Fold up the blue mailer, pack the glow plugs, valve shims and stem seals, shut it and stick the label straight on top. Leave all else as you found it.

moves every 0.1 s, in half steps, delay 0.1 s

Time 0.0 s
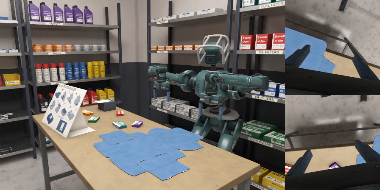C512 R536593642500600500570500428110e521550715 L597597554500600501569501428110e670553569

hold
E490505
E465516
E434531
E411541
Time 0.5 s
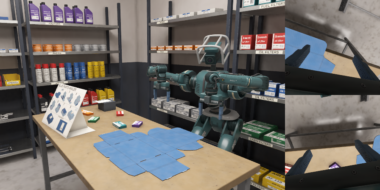C512 R536593642500600500570500428110e521550715 L597597554500600501569501428110e670553569

E408542
E428533
hold
hold
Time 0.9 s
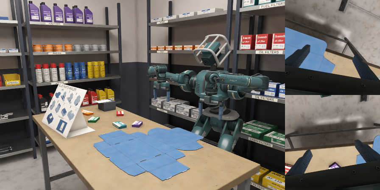C512 R536593642500600500570500428110e521550715 L597597554500600501569501428110e670553569

hold
hold
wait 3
R500496500 L500496500
R500482500e500482500 L500482500e500482500
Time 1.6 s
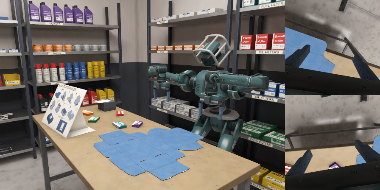C512 R536593642500600500570500428110e521550715 L597597554500600501569501428110e669553569

R500464500e500464500 L500464500e500464500
R500454500e500454500 L500454500e500454500
R500458500e500456500 L500458500e500456500
R500470500e500466500 L500470500e500466500
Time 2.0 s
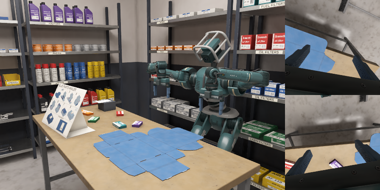C512 R536584642500600500570500428110e521541715 L597588554500600501569501428110e669545569

R500484500 L500484500
hold
hold
hold
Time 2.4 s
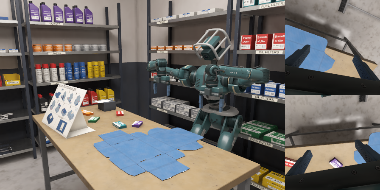C512 R536582642500600500570500428110e521539715 L597587554500600501569501428110e670543569

L497496501499502502500
L492492498495508504500
L488486497490514508500
L482480496485522512500
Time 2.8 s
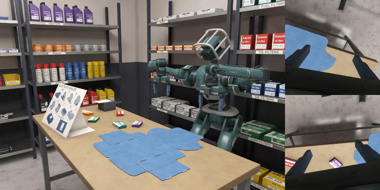C512 R536582642500600500570500428110e521539715 L595585554497600497565500424110e670542569

L477474495482526515500e511486502
L471468494477532519500e517482503
L468462492473538521500e521484504
L466456491467544522500e526486504
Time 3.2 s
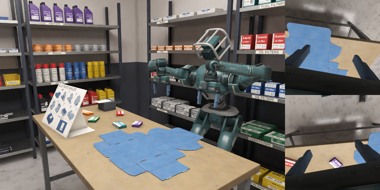C512 R536582642500600500570500428110e521539715 L590578553482597483546494412110e673539570

L465448488462546524500e530486504
L468442483456548525500e535488505
L471440478450550523500e542492505
L474438474446550523500e546496505
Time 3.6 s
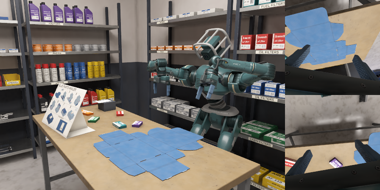C512 R536582642500600500570500428110e521539715 L583567549456583466517470406110e680537571

L479436473441550523500e548500506
L486432473436548519500e554504508
L493430477432546519500e556508509
L496430483426542520500e558512510
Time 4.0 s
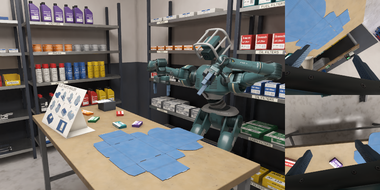C512 R536582642500600500570500428110e521539715 L579552544431555453493431428110e691537572

L500434493426538520500e554512512
L501440506432532519500e548516511
L501452517442526518500e537518509
L498466527453522518500e529516506
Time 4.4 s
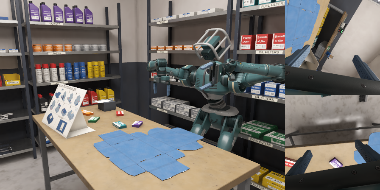C512 R536582642500600500570500428110e521539715 L580540544414520453493404473110e701540574

L493478534463522517500e520510505
L492488540472522515500e514508504
L492500544479522511500e511508502
L490508550481522507500e506506501
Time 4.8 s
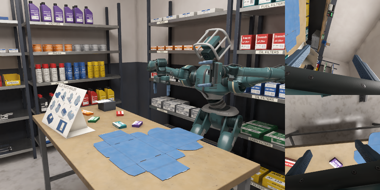C512 R536582642500600500570500428110e521539715 L578537552406500465502400495110e704542575

L489516556483524504500e504506500
L491524565486528501500e504508500
L491532572486532496500e504504500
L492542582485536491500e502498501
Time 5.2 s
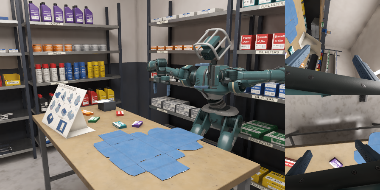C512 R536582642500600500570500428110e521539715 L576542566401496485503400506110e705544575

L495550588483538485500e500498500
L501560594483540478500
L509572592480542471500e498498499
L517580590474540465500e494498499
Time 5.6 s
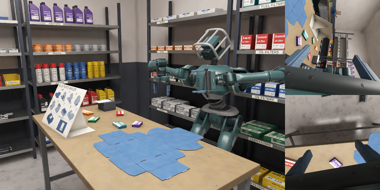C512 R536582642500600500570500428110e521539715 L576554585402511514492402520110e705543575

L524590579473536460500e492494498
L534594563469532455500e489490498
L541596544466528453500e489490498
L546592524463520454500e489490498
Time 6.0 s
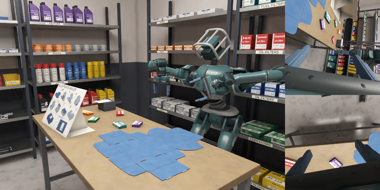C512 R536582642500600500570500428110e521539715 L583574599416545529470416545110e703541575

L549584504463514454500e488490497
L550574484461508457500e487488499
L548564471460502459500e485490498
L546550460459498463500e485492498
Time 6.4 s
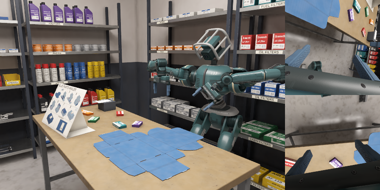C512 R536582642500600500570500428110e521539715 L593590598437576517451445568110e701539575

L541536452461494469500
L536524449464492475500
L532514452464490478500e491490499
L527508453468490483500
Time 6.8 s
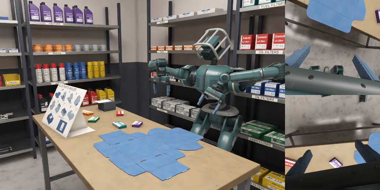C512 R536582642500600500570500428110e521539715 L601596587453588491439476576110e699537575

L522502457471490487500
L519496462476490490500
L514494469479492492500
L511494474484494495500e497502498
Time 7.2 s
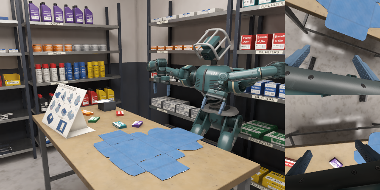C512 R536582642500600500570500428110e521539715 L605596579462588472433495574110e697535575

L508496484488496497500
L506498490494496499500
hold
hold
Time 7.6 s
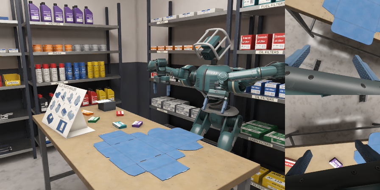C512 R536582642500600500570500428110e521539715 L606595577464587466431500572110e697536574

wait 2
R499502497497498501500
R497504489496496502500
R494504480492494505500
R489506468488492504500
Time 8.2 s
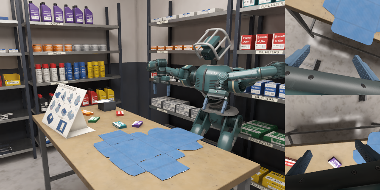C512 R536583640498600497571499430110e521539714 L606595577464587466431500572110e697536574

R486508458484488507500e501500494
R484510450481486512500e502498492
R482508442477482514500e502500489
R478508432473478516500e501504487
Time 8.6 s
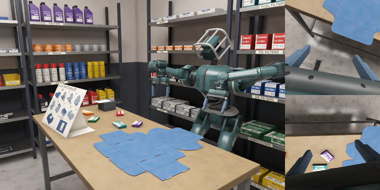C512 R533584629492598483578496438110e522539712 L606595577464587466431500572110e697536574

R475506423471472520500e502504485
R475502419469468523500e503504483
R476496413468464529500e503504483
R478490409465460535500e504504479
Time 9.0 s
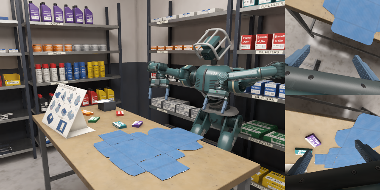C512 R527585612483590460591498458110e522540709 L606595577464587466431500572110e697536574

R482484404464456539500e504502482
R489478404464452543500e505506477
R498472405465448549500e505508477
R510468408465442556500e506508475
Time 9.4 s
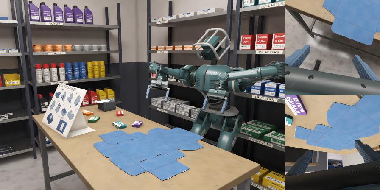C512 R525581592478570432597521490110e523541704 L606595577464587466431500572110e697536574

R523464413465440561500e506506478
R538462420466436563500e506508478
R551460428466432571500e506510478
R557460439463432578500
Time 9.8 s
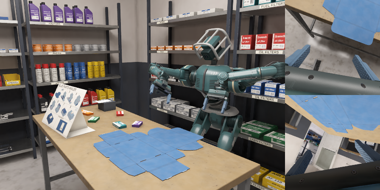C512 R532573575489541410574564521110e525543699 L606595577464587466431500572110e697536574

R563460452462430589500
R565462467460430595500
R565468482458430603500
R565482498457434608500e502518485
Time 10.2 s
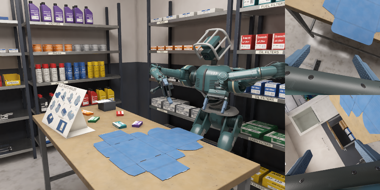C512 R546565567520516403503599517110e526545694 L606595577464587466431500572110e697536574

R564498511456436609500e502518489
R564514523455434611500e505510489
R557532533457434612500e507502485
R549544539460434611500
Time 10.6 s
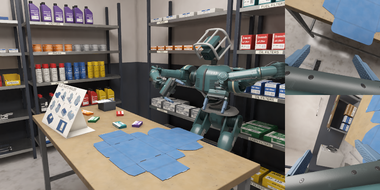C512 R559568571553516417432567470110e527547692 L606595577464587466431500572110e697536574

R538554545462432611500
R522564549464430607500
R503568551470428602500
R485568552477430594500
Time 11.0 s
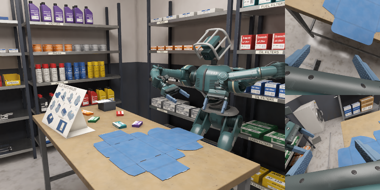C512 R564580581566546440435495424110e529545689 L606595577464587466431500572110e697536574

R469566554483430588500
R456560555490432581500
R443552554494434574500
R437542553501436567500e510492487
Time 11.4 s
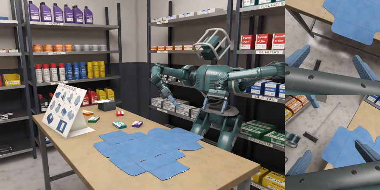C512 R555593593552578465493463407110e532541687 L606595577464587466431500572110e697536574

R435532549506442558500
R434524546509446550500
R436514543512452545500
R439506538514460539500
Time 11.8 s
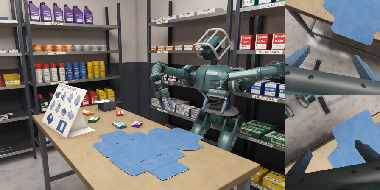C512 R541598602528595486542475413110e534539684 L606595577464587466431500572110e697536574

R446500535513466532500e506494494
R453498530512472526500e500500496
R462496524511478521500
R470496519511482516500
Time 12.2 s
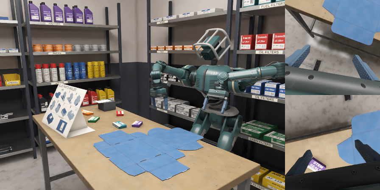C512 R530598609509600499564493423110e535537684 L606595577464587466431500572110e697536574

R478496512508488510500
R489496507506492506500
hold
R499500502
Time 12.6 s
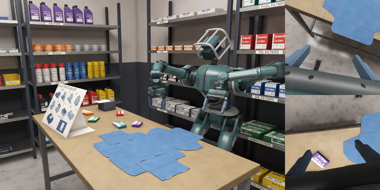C512 R527597611504600504569500428110e536537683 L606595577464587466431500572110e697536574

hold
hold
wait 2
B501502500
B503503499
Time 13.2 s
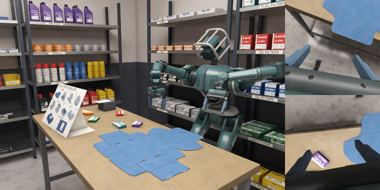C512 R527598611504600504569500427110e536537683 L606595577464587466431500572110e697536574

B504504499
B505505499
B506506498
R501500498 B507506498
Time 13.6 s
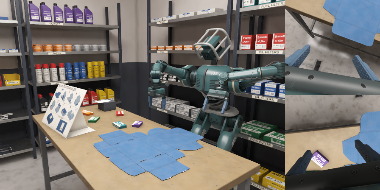C512 R527598609504600504569500427110e535537680 L606595574464587466431500573110e697536571

B507507498
B507507498
B507508498
B507507498
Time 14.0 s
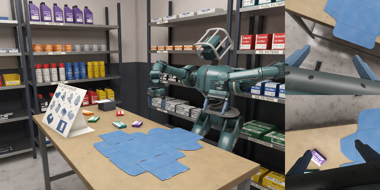C512 R526598605504600504568500427110e535537677 L605595570463587466432500573110e696536566

B507507498
B506506498
B506506499
B505505499
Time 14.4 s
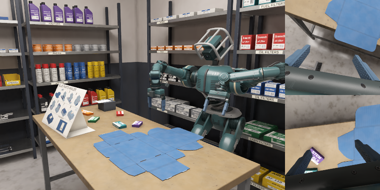C512 R526598601504600504568500426110e535537673 L604595566463587466432500573110e695536562

B504504499
B502503499
B501502499
hold
